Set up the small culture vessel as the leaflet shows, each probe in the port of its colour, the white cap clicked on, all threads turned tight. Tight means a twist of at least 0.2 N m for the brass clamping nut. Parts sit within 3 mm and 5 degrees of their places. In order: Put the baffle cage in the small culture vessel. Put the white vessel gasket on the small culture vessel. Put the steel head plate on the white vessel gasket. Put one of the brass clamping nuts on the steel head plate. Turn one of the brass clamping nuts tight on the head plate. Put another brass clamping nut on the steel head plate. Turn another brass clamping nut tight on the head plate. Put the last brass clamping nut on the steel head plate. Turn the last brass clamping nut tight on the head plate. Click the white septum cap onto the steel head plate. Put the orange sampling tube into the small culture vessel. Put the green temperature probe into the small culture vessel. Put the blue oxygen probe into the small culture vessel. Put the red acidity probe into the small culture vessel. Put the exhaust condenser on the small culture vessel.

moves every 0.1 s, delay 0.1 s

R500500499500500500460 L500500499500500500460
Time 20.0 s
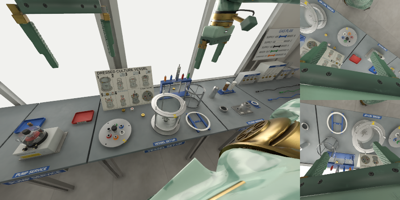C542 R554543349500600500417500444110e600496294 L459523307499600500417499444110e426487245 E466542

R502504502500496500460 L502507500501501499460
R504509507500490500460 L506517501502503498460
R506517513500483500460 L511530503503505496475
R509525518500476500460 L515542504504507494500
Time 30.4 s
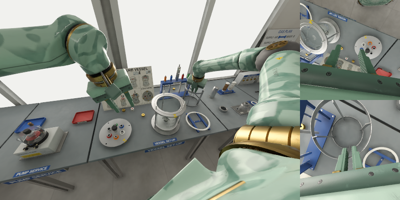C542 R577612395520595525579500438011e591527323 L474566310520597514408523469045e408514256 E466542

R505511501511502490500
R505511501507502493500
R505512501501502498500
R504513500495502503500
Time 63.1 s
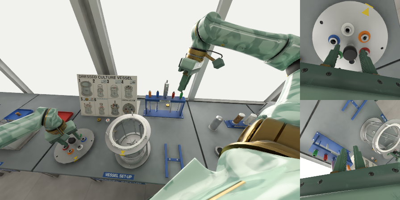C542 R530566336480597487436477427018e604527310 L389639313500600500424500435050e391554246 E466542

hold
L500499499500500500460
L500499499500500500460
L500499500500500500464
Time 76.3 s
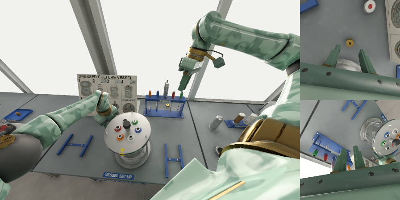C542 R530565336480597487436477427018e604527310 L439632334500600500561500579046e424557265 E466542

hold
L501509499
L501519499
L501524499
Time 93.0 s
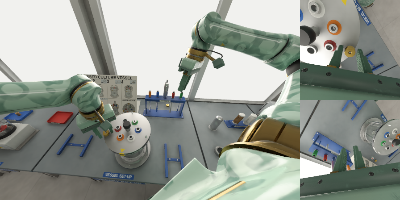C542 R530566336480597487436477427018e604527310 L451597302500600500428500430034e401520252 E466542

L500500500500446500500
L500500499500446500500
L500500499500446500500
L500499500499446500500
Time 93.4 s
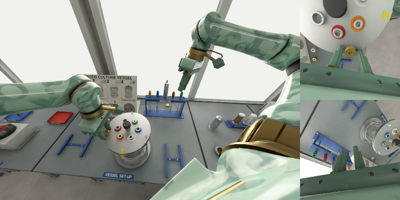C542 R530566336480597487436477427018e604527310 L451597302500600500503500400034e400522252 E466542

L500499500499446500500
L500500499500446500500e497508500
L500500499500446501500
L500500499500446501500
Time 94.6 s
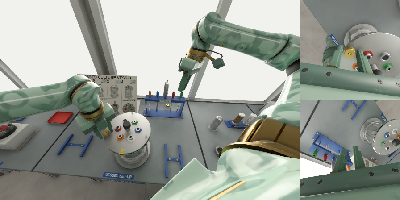C542 R530566336480597487436477427018e604527310 L451597302500600500565500576034e398530252 E466542

L500500500500446500500
L500500500500446500500
L500500499500446500500
L500499499499459500500
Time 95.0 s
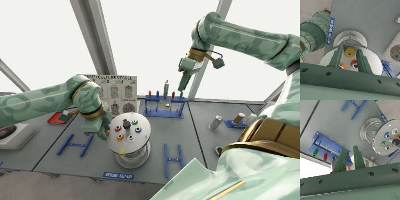C542 R530566336480597487436477427018e604527310 L451597302500600500487500599034e397536252 E466542

L500499500499481500500
hold
hold
L500500499500500500466
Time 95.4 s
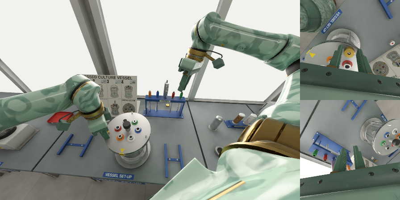C542 R530566336480597487436477427018e604527310 L451597302500600500451500587034e396538252 E466542

hold
hold
hold
L500500500501513500500
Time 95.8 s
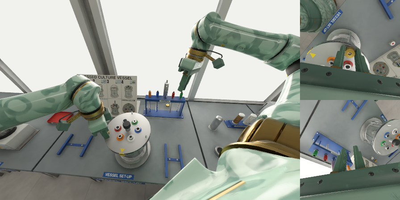C542 R530566336480597487436477427018e604527310 L451597301501600499451501587024e396538253 E466542

L500500500501535500500
L500499500501549500500
L500499500501553500500
L500499500501554500500
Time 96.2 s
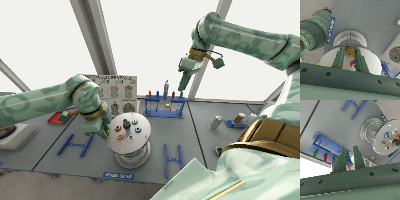C542 R530566336480597487436477427018e604527310 L451597302501600500504500600024e397535252 E466542

L500499500501554500500
L500499499501554500500
L500499499501554500500
L500499499501554500500
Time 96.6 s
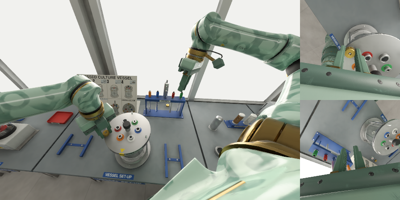C542 R530566336480597486436477427018e604527310 L451597302500600500583500556024e398530252 E466542

L500499499500554500500
L500499499500554500500
L499499499501554500500
L499499499501554500500
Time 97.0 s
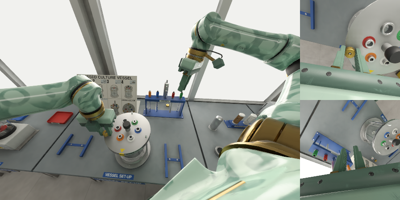C542 R530566336480597487436477427018e604527310 L451597302500600500597500476024e399526252 E466542

L499499499500554500500
L499499499500554500500
L498499499500554500500
L498499499500554500500
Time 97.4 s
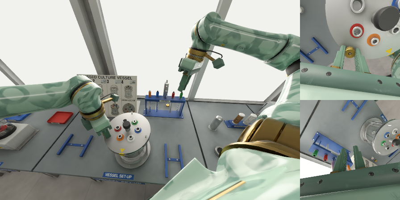C542 R530566336480597487436477427018e604527310 L451597302500600500556500417024e399524253 E466542

L498499499501554500500
L498499500501554500500
L498499500500554500500
L498498500501554500500
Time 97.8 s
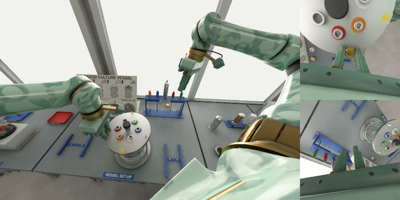C542 R530566336480597487436477427018e604527310 L451597301500600500476500403024e400522253 E466542

L498498500501554500500
L498498501501554500500
L498498501501554500500
L498498501501554500500
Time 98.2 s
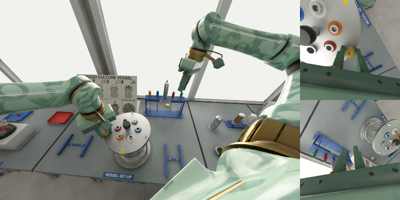C542 R530566336480597487436477427018e604527310 L451597301501600500412500453024e401520252 E466542

L499498501501554500500
L499498501501541500500
L499498501501519500500
L499498501501505500500
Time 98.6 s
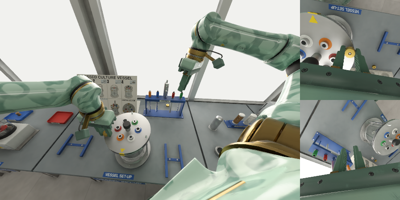C542 R530566336480597487436477427018e604527310 L451597301500600499402500518024e402519253 E466542

hold
hold
L499498501501499500510
hold
hold
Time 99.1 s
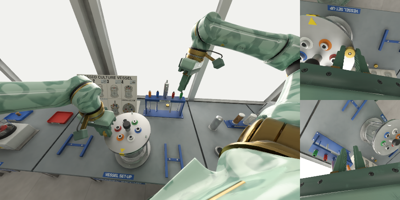C542 R530566336480597487436477427018e604527310 L451597301500600500402500520028e402518252 E466542

hold
L501500500500488500500
L501500500500466500500
L500500499500450500500
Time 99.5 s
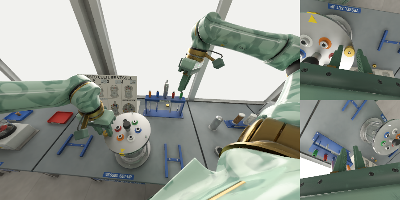C542 R530566336480597487436477427018e604527310 L451597302500600500401500512034e402518252 E466542

L500500499499446500500
L500499499499446500500
L500499500500446500500
L500500500500446500500
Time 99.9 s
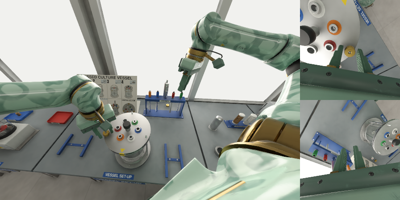C542 R530566336480597487436477427018e604527310 L451597302500600500422500438034e401520252 E466542

L500500499499446500500
L500499499499446500500
L500499500500446500500
L500500500500446500500
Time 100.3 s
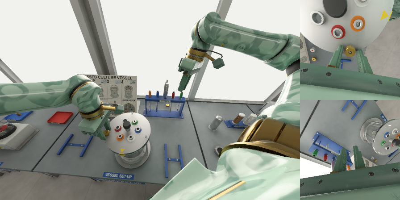C542 R530566336480597487436477427018e604527310 L451597302500600500494500400034e400521252 E466542

L500500499500446500500
L500500499500446501500
L500500500499446501500e498509501
L500500500499446500500
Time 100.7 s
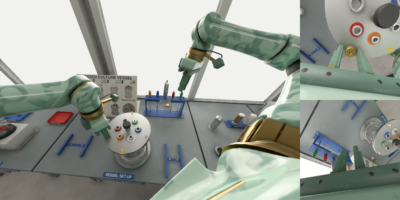C542 R530566336480597487436477427018e604527310 L451597302500600500577500436034e399525253 E466542

L500500500500446500500
L500499499500446500500
L500499499500446500500
L500500499500446501500
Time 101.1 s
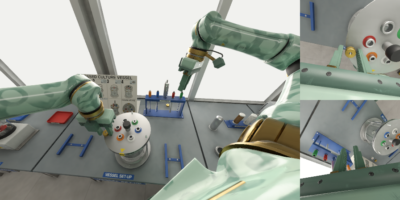C542 R530566336480597487436477427018e604527310 L451596302501600500600499504034e398527252 E466542

L500500499499446500500
L500500500499447500500
L500500500500446501500
L501500499500446501500
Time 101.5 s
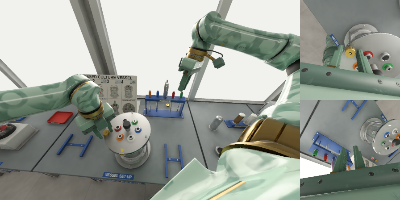C542 R530566336480597487436477427018e604527310 L451596302500600500565500576034e397530252 E466542

L500499499500446500500
L500500500500446500500
L500500500499446500500
L500500499499459500500
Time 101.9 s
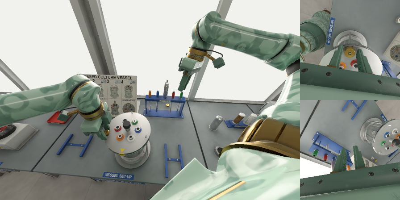C542 R530566336480597487436477427018e604527310 L451596302500600500477500597034e397536253 E466542

L500500499500481500500
hold
hold
L500499500500500500466
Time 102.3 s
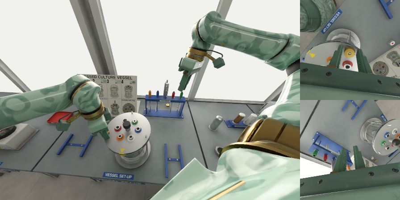C542 R530566336480597487436477427018e604527310 L451597301500600500451500587034e397537252 E466542

hold
hold
hold
L500499500500513500500
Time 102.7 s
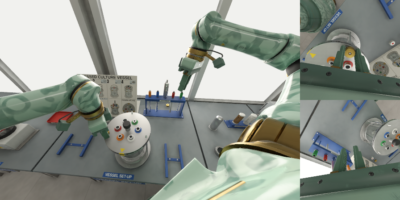C542 R530566336480597487436477427018e604527310 L451597301500600500451500587024e397537252 E466542

L500499500501535500500
L500499500501549500500
L500499500501553500500
L500499500501554500500
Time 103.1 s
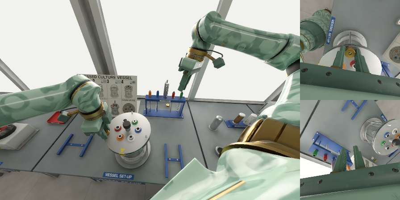C542 R530566336480597487436477427018e604527310 L451597301500600500504500600024e397534252 E466542

L500499500501554500500
L500499499500554500500
L500499499501554500500
L500499499501554500500
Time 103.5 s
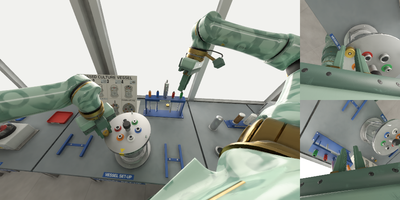C542 R530566336480597487436477427018e604527310 L451597302500600500577500564024e398530252 E466542

L500499499500554500500
L500499499500554500500
L499499499500554500500
L499499499500554499500
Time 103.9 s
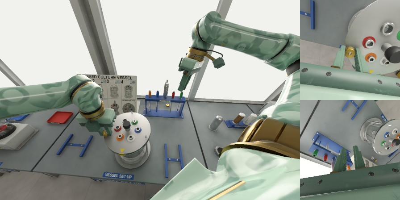C542 R530566336480597487436477427018e604527310 L451597302500600500599500486024e399526252 E466542

L499499499501554499500
L499498499501554500500
L498498499500554500500
L498498499500554500500
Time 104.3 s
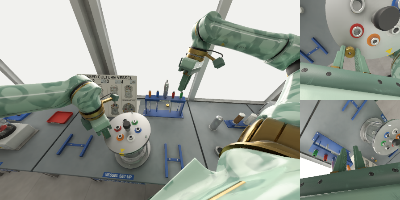C542 R530566336480597487436477427018e604527310 L451597301500600500556500417024e400523252 E466542

L498498499501554500500
L498498500501554500500
L498498500501554500500
L498498500501554500500
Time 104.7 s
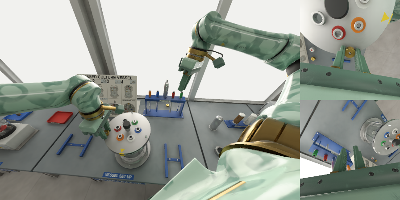C542 R530566336480597487436477427018e604527310 L451597301501600500476500403024e400521252 E466542

L498498500501554501500
L498498501501554501500
L498498501501554500500
L498498501501554500500
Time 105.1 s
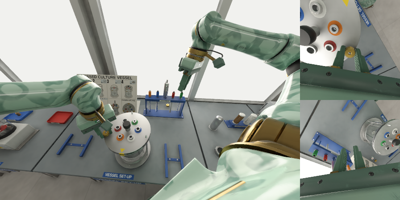C542 R530566336480597487436477427018e604527310 L451597301500600500412500453024e401519252 E466542

L499498501501554500500
L499498501501541500500
L499498501501519500500
L499498501501505500500
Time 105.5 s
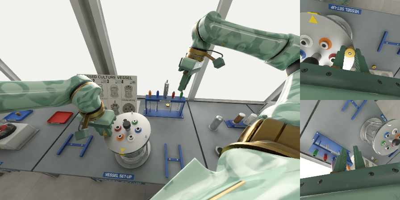C542 R530566336480597487436477427018e604527310 L451597301500600499402500518024e402518252 E466542

hold
hold
L499498501501499500510
hold
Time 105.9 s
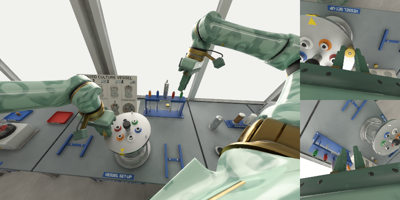C542 R530566336480597487436477427018e604527310 L451597301500600500402500520024e402518252 E466542

hold
hold
L501500500500488500500
L501500500500466500500
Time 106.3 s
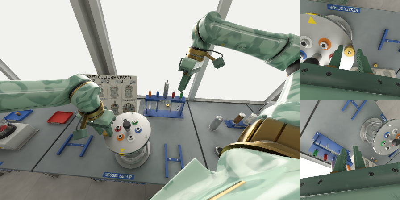C542 R530566336480597487436477427018e604527310 L451596302500600500401500517034e402518252 E466542

L500500499499450500500
L499499499499446500500
L500499499500446500500
L501500499500446500500
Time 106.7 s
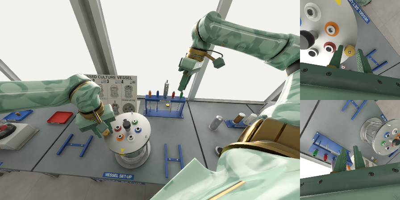C542 R530566336480597487436477427018e604527310 L451596302500600500416500446034e401519252 E466542

L500500500500446500500
L500500500500446500500
L500500499499446500500
L500499499499446500500
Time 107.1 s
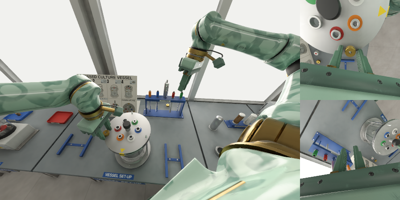C542 R530566336480597487436477427018e604527310 L451597301500600500483500401034e401520252 E466542

L500499500500446500500
L500500500500446500500
L500500499499446500500
L500499499500446501500
